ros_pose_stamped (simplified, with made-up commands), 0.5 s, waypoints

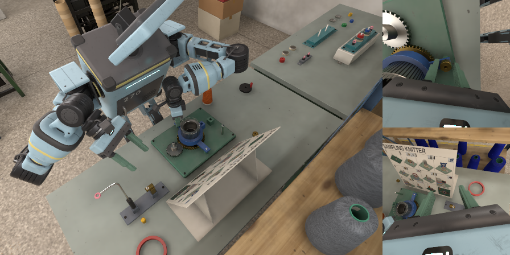R 531 -243 1175, 63 31 -71, 44 -90 0, 60. L 315 47 916, 0 0 -100, -88 47 0, 34. Base. Camera 912 -336 1750, -49 38 -78, 66 75 -4
right_pose: {position: {x: 0.5307, y: -0.2433, z: 1.1755}, orientation: {x: -0.902, y: -0.208, z: -0.369, w: 0.087}}
right_gripper: {position: 0.0599}
left_pose: {position: {x: 0.3148, y: 0.0469, z: 0.9157}, orientation: {x: -0.514, y: 0.858, z: 0.002, w: 0.001}}
left_gripper: {position: 0.0343}
base: {forward: 0.0000, left: 0.0000, turn_left: 0.000}

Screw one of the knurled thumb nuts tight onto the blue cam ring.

right_pose: {position: {x: 0.5303, y: -0.2434, z: 1.1749}, orientation: {x: -0.902, y: -0.208, z: -0.369, w: 0.087}}
left_pose: {position: {x: 0.3152, y: 0.0466, z: 0.9158}, orientation: {x: -0.873, y: 0.487, z: 0.000, w: 0.002}}
base: {forward: -0.0005, left: -0.0003, turn_left: -0.001}
